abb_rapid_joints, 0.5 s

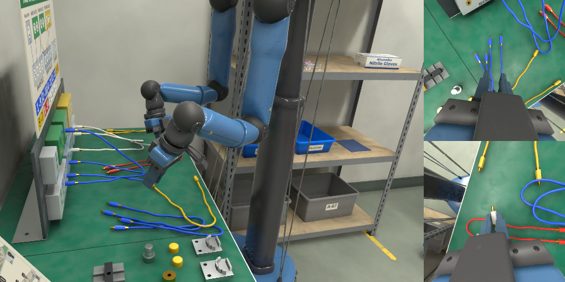R joints -23 -7 109 25 -104 -91, 326 -17 67, -19 36 -91, 87 49 0, 12. L joints 35 -2 118 28 -108 -67, 420 334 145, 34 -31 -89, -67 -74 0, 24. Torso joints 737. Base. Camera 528 1146 613, -29 -87 -39, -96 28 7
T_ROB_R: MoveAbsJ [-22.6,-6.6,109.4,24.5,-104.2,-91.0], vmax, fine, tool0;
T_ROB_R: g_MoveTo 11.6;
T_ROB_L: MoveAbsJ [35.2,-2.2,118.2,27.8,-107.6,-67.0], vmax, fine, tool0;
T_ROB_L: g_MoveTo 24.1;
Set_torso [737.4];
Set_base [0.0,0.0,0.0];

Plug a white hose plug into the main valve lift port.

T_ROB_R: MoveAbsJ [-20.8,-7.5,112.2,24.7,-104.2,-86.5], vmax, fine, tool0;
T_ROB_R: g_MoveTo 0.2;
T_ROB_L: MoveAbsJ [35.2,-2.3,118.3,27.8,-107.6,-67.0], vmax, fine, tool0;
